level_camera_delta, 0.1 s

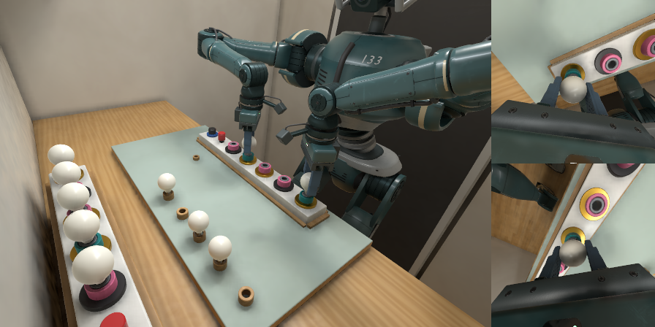R 29 360 697, 0 100 0, -18 0 -98, 44. L 174 358 505, 0 100 0, -2 0 100, 44. Base. Camera 1287, 3 52 85, 100 -5 0

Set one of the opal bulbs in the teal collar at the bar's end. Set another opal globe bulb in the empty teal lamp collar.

R501502499500552500497 L500503500500552501496 B500500500
